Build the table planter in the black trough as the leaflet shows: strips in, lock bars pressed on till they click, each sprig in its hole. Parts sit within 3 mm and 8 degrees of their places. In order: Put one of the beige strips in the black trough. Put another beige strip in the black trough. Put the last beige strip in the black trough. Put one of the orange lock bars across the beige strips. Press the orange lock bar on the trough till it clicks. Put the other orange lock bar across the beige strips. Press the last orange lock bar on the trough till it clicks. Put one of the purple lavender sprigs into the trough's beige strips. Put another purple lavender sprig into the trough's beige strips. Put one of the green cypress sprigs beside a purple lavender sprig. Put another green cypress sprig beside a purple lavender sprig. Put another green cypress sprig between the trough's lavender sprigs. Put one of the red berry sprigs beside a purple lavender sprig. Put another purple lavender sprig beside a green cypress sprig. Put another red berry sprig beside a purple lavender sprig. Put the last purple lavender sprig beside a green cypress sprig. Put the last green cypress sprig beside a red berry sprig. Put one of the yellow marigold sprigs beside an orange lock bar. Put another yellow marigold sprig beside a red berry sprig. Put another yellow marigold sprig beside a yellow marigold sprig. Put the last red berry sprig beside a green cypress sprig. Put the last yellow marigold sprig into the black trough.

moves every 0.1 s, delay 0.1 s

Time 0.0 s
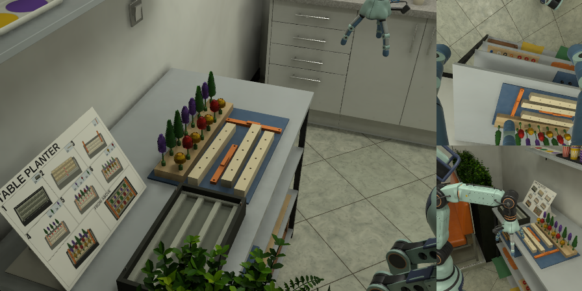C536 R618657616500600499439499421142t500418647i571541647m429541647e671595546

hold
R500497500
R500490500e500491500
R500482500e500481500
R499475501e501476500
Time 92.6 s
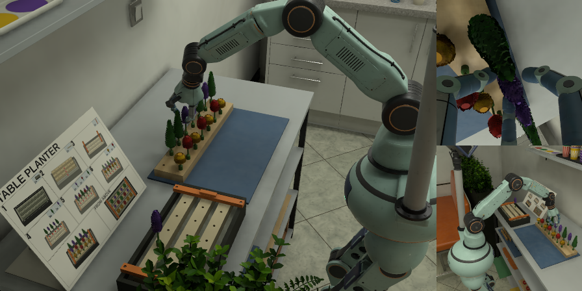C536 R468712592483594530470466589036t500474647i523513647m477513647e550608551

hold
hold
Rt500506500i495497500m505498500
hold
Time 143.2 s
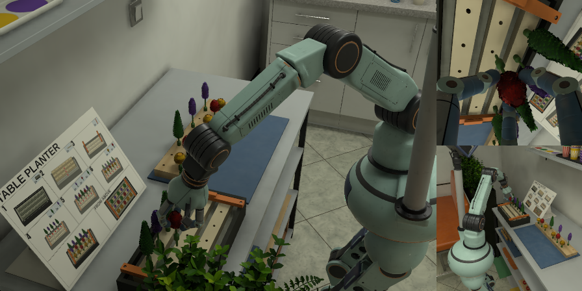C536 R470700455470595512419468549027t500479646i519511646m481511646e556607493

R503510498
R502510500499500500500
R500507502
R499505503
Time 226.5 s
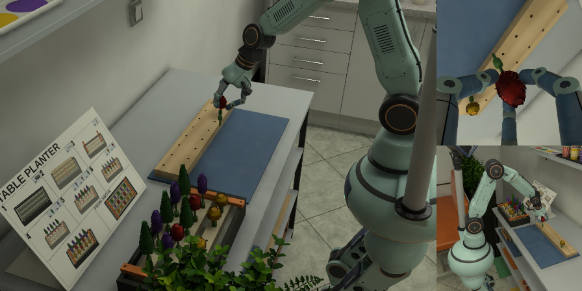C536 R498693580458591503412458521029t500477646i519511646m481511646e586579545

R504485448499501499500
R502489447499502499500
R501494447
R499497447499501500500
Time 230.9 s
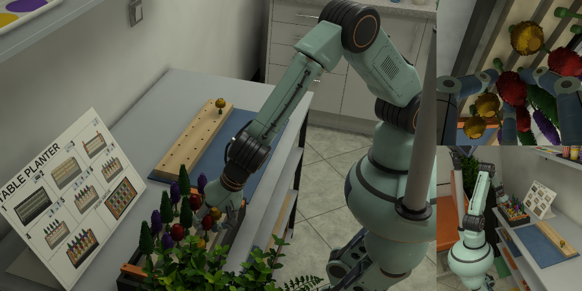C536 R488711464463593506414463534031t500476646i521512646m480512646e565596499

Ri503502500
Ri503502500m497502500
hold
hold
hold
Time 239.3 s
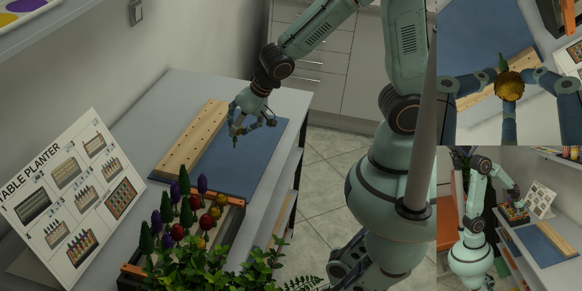C536 R507690535461591512408462490031t500475646i520512646m480511646e597574531

R492501445499501501500t500508497i491494496
R491501445499501501500
R492501445499501500500
R492500445499501500500
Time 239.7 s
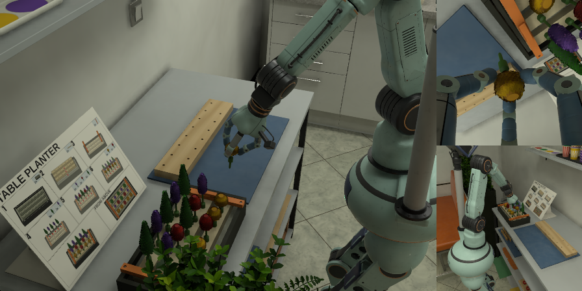C536 R504690511459590513409460491031t500475646i520511646m480511646e592576525

R492500445499501500500
R492500445499501500500
R492500444499501500500
R492500445500501500500
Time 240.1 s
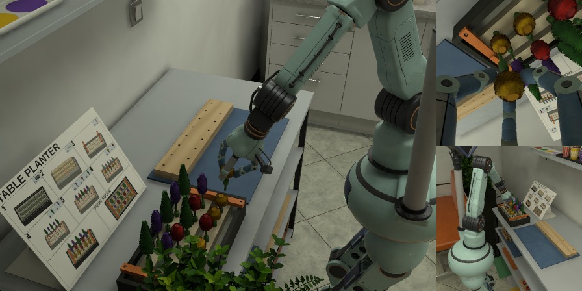C536 R501690490460591513408460493031t500475646i520511646m480511646e585580515

R491500445500501500500
R491501445499501500500m508495497
R489502445499501500500
R482507450499501500500
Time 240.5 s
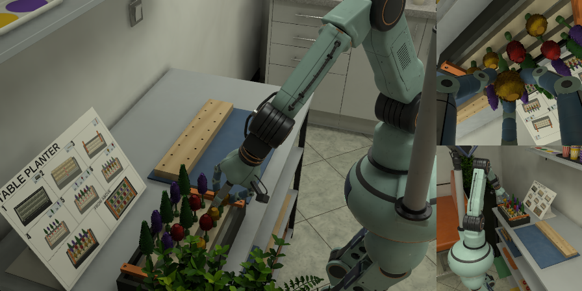C536 R497690465461591515408461495031t500475646i520511646m480511646e577586502

R473513456499502500500
R464519464
R461523473500501501500
R471528484
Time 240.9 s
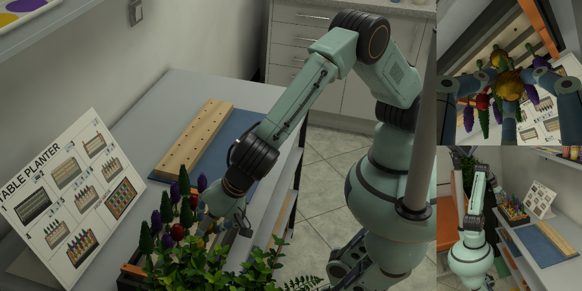C536 R486695443462591515408462497031t500475646i520511646m480511646e567600488

R484529492
R494519498
hold
R500500501
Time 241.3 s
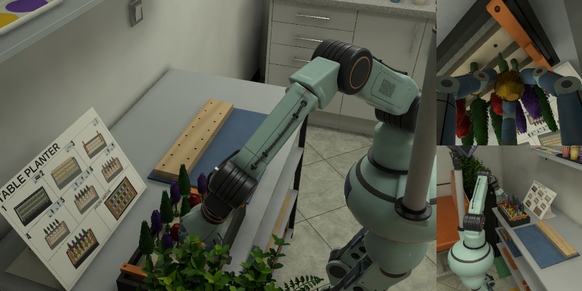C536 R478706438462591516408461498031t500475646i520511646m480511646e560611482

hold
hold
R502501497498500497500
R504503495496500494500
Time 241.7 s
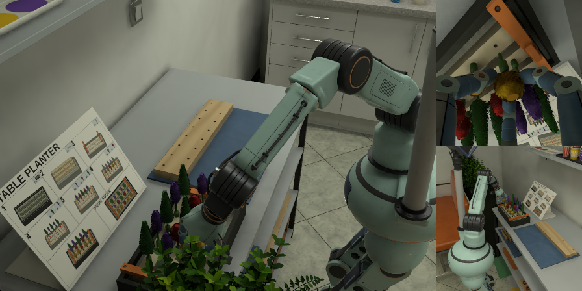C536 R478706438461591516408461498031t500475646i520511646m480511646e560611482

R502505498
R499506502
R498505503
R498505503
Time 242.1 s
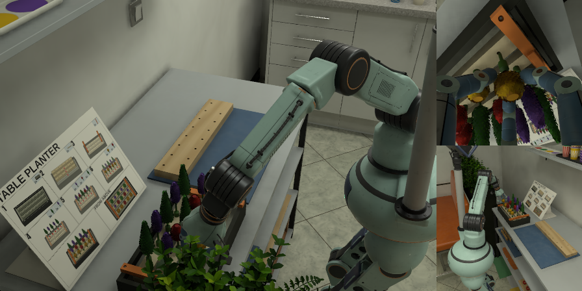C536 R479708437466593512406466499031t500475646i520511646m480511646e559612482

R498505502
R499505501
hold
hold
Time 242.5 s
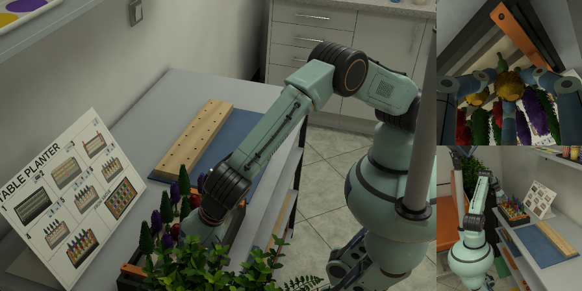C536 R478710438466593512406466499031t500475646i520511646m480511646e558613482

hold
R500506500
R500511500
R500513500
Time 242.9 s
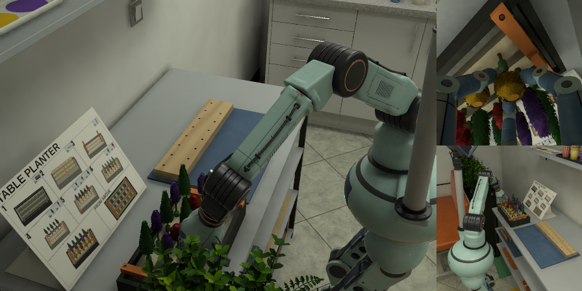C536 R478711438466593512406466499031t500475646i520511646m480511646e558613482

R500512499t500506498i493496498m506496498
R500508500t500502499i498499499m502499499
Rt500499500i501500500m499501500
Rt500496500i503501500m497502500
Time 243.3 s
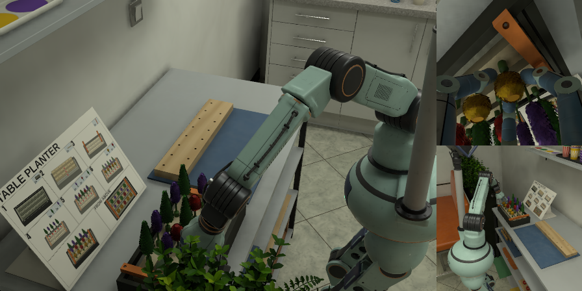C536 R478716438466593512406466499032t500475646i520512646m480512646e557616481

Rt500496500i503501500
Rm498501500
Rt500499500i503502500m497502500
hold
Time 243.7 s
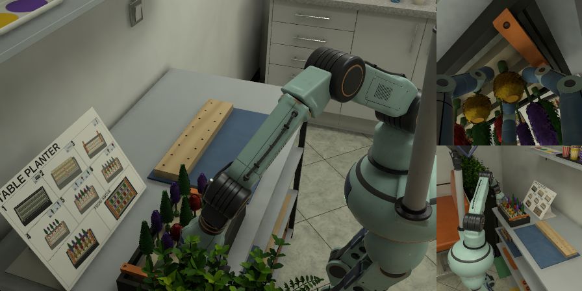C536 R478716438466593512406466499039t500471646i523513646m477513646e557616481

hold
hold
Rt500499501
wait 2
R504484498i501501500
R508467497t500494500i506504501m494503501
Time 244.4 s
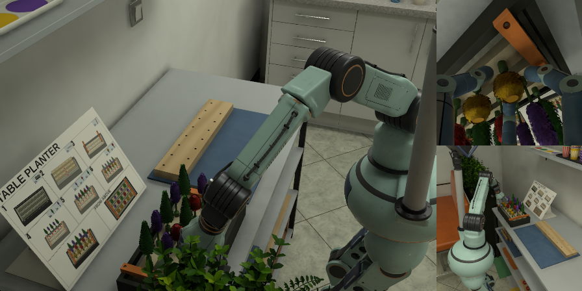C536 R478716438466593512406466499043t500470647i525514646m475515646e557616481

R513459496t500485500i514508501m486508501
R518459494i512507500m487507500
R522459491
R524460491
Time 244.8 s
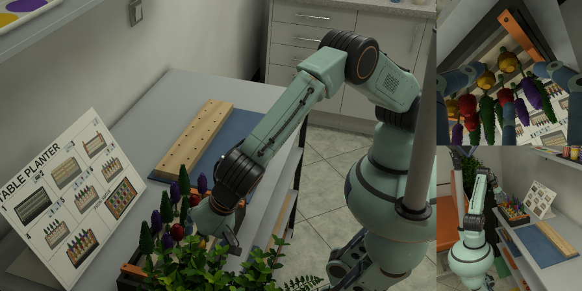C536 R483700436465593512406465499067t500458647i535520647m465520647e563607484

R525461491
R525461491
R526460490
R526460490
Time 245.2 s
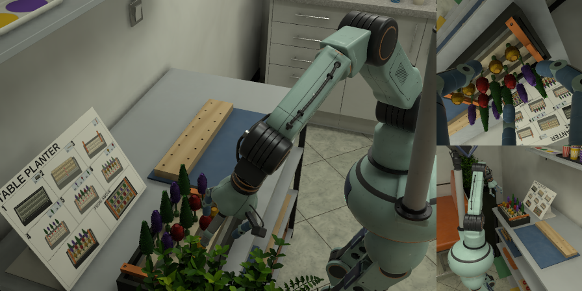C536 R495681431465593512406465499073t500455647i538522646m461522646e572597486

R525461491
R523464492
R514478495
R505492498
